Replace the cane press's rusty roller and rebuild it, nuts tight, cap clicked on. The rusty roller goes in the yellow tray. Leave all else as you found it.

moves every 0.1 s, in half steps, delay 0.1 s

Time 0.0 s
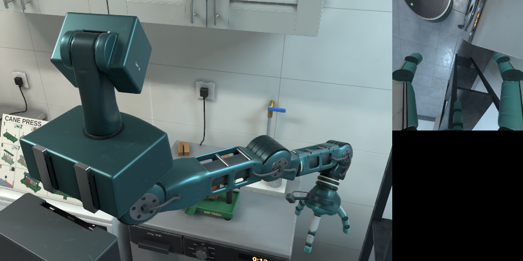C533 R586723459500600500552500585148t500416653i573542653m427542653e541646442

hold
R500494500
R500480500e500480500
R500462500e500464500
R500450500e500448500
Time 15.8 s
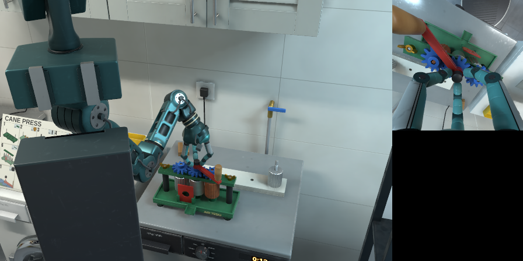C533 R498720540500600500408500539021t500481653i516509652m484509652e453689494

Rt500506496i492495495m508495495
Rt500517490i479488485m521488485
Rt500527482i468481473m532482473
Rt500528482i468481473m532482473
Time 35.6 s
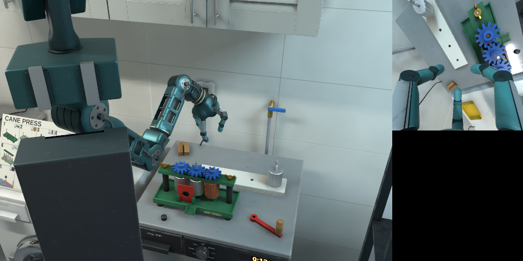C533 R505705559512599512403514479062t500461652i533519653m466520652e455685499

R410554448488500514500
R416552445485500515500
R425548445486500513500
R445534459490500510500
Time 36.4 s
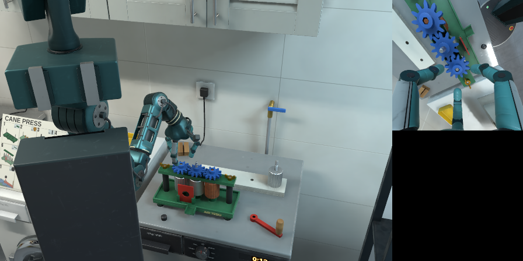C533 R483718545501600500402501478062t500461652i533519653m466520652e445694488

hold
hold
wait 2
R503520499t500505500i495497500m504498500
R504538497t500511500i490494500m509495500
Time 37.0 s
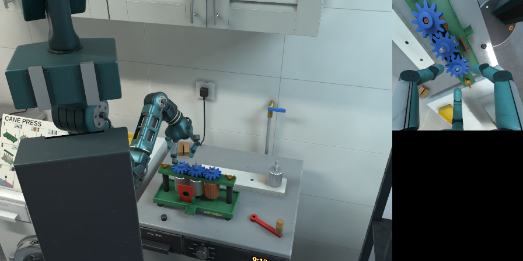C533 R483718545501600500403501478062t500461652i533519653m466520652e445694488

R502546496t500511501i489494500m510494501
R501536498t500511500i489494499m510494500
R500522500t500512500i489494500m510494500
Rt500513500i489494500m511494500
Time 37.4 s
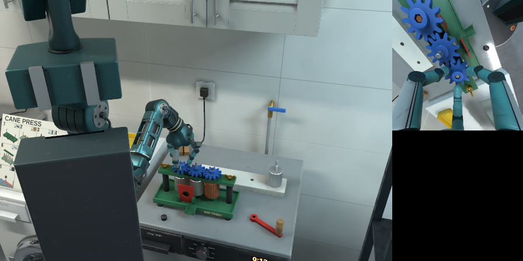C533 R484726545500600500403500478035t500474653i522512652m477514653e444696485

Rt500506500i496498500m503499500
Rt500506497i492495496m508495496
Rt500507496i491495495m509495495
Rt500510495i488493494m513493494
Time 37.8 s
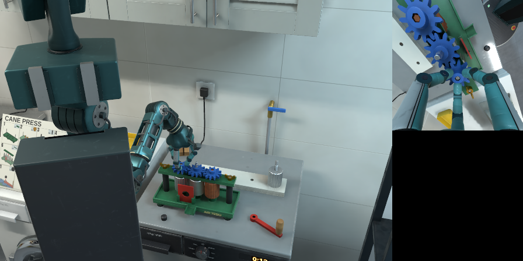C533 R484726545501600500402501478022t500481652i516509652m482510652e444696485

Rt500510496i488493494
Rt500511496i487492494m514492494
Rt500512495i486492493m515491493
Ri485491492
R498498499t500513494i484491491m517490491
R498486499t500514494i483490491m518490491
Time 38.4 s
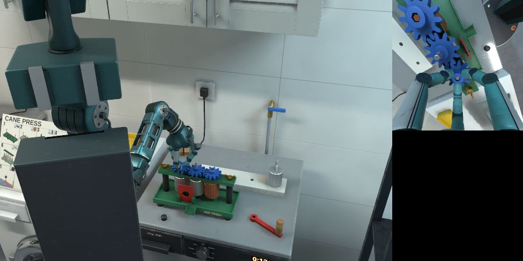C533 R484727545501600500403501478021t500482652i515509652m483510652e444696485

R497470501t500515493i482490490m519489490
R496462500t500516492i481489489m520488489
R488466493i480488488m521488488
R459480480
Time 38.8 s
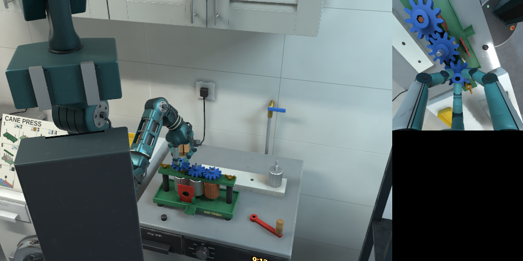C533 R483722545501600500403501478020t500482652i515509652m483510652e445695486

R431492464
R411504454
R406512451
R404526450
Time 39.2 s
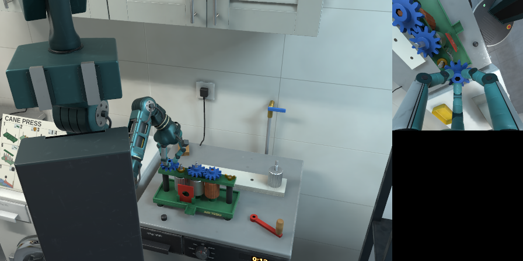C533 R469720537501600501403501478020t500482652i515509652m483510652e437699478

R409540453
R424560461
R438580468
R457596479
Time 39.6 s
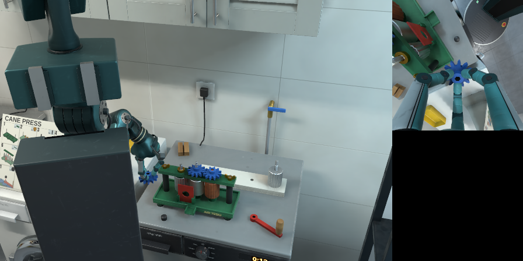C533 R452729528501600500403501478020t500482652i515509652m483510652e432702464

R475606487
R489608494
R496606498
R497586501
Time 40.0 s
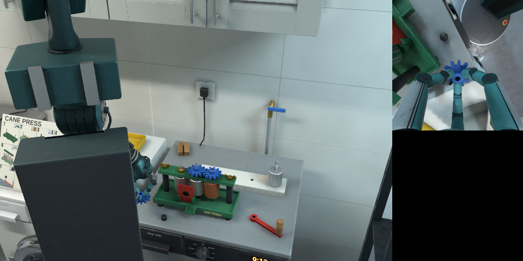C533 R447751526501600500402501478020t500482652i515509652m483510652e431703456

R500564500
R500542500
R501528498
R500514500
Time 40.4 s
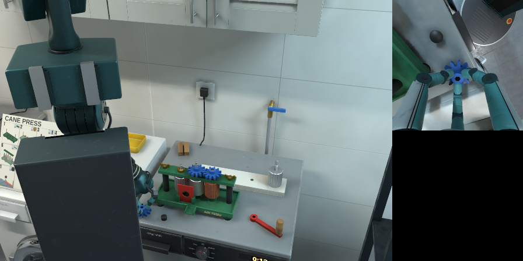C533 R447763526500600500403500478020t500482652i515509652m483510652e431703456

hold
hold
R500504500t500513494i485491491m516490491
R500502500t500504499i495497498m506497498
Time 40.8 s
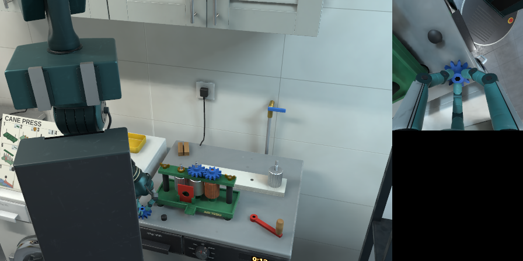C533 R447764526501600500403501478020t500483652i515509652m483510652e432703456

Rt500499500i501500500m499500500
R500500500t500499500
Rt500498500i501501500m498501500
R500496500t500498500i502501500m498501500
R500484500t500494500i506503500m495503500
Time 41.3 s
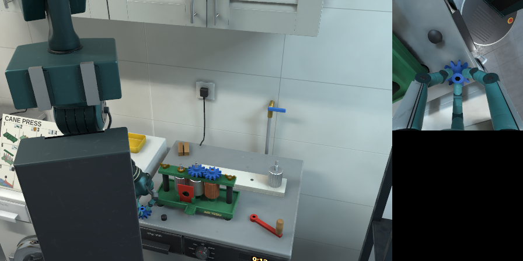C533 R447764526501600500403501478024t500480653i517510652m481511652e432703456

R503466499t500488500i511506500m491505500
R516446495t500485500i514508500m487507500
R534430491t500486500i513507500m488507500
R558426486m493504500
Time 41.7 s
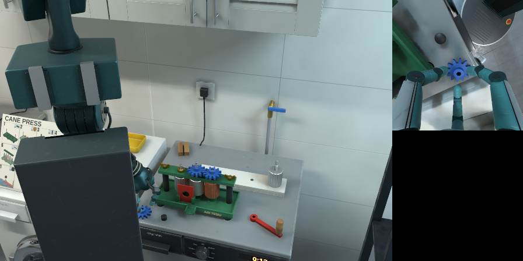C533 R449756525500600500403501478050t500467653i528516653m471517653e432703455

R578428483
R588436480
R593440480
R594442478
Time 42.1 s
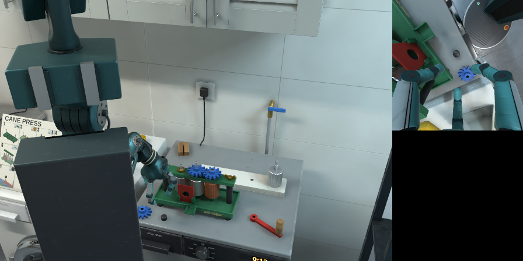C533 R464742522500600500403500478062t500461653i534520653m466519653e432703456

R594442478
R595442481
R597442485
R597442498
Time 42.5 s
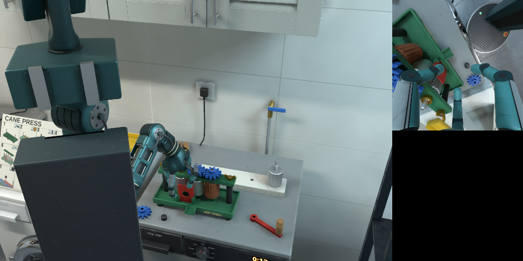C533 R484730517500600500403500478062t500461653i534520653m466519653e436702461

R594442512
R586444535
R576448557
R564462576
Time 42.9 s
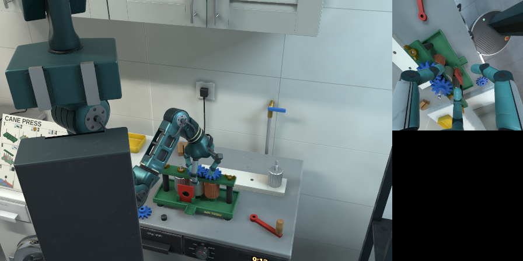C533 R502718521500600500402500478062t500461653i534520653m466519653e449699474

R553480579
R535506558
R517524532
R505522512
